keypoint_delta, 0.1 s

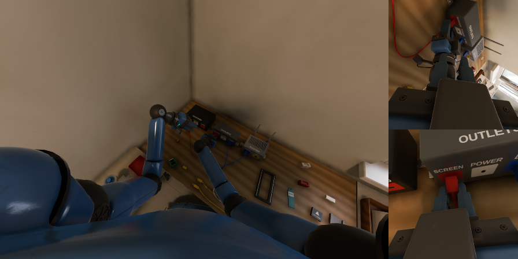R 135 757 480, 46 62 64, 81 0 -59, 20. L -7 587 442, 71 69 14, 68 -72 13, 23. Base. Camera 789, 0 81 59, 100 0 0

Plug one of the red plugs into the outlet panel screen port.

R500501500491499507509499494 L501519519481521515468520504
